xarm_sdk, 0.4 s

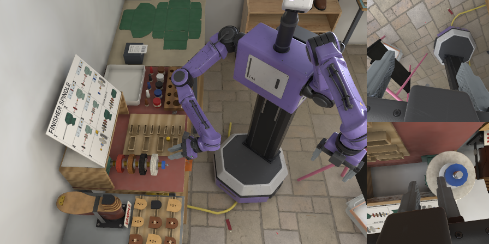R 588 -146 116, 60 -62 -50, 69 72 -6, 28. L 423 413 492, 0 0 -100, 0 -100 0, 94. Camera 1018 396 1347, -40 -42 -82, -69 73 -4
right.set_servo_cartesian([588.4, -145.9, 116.3, -172.8, 60.0, 142.3])
right.set_gripper_position(250)
left.set_servo_cartesian([423.2, 413.3, 492.2, 179.9, 0.0, 0.0])
left.set_gripper_position(850)

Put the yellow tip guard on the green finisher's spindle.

right.set_servo_cartesian([561.4, -186.6, 104.1, -175.1, 39.9, 143.3])
left.set_servo_cartesian([423.4, 412.7, 492.4, 180.0, 0.0, 0.0])
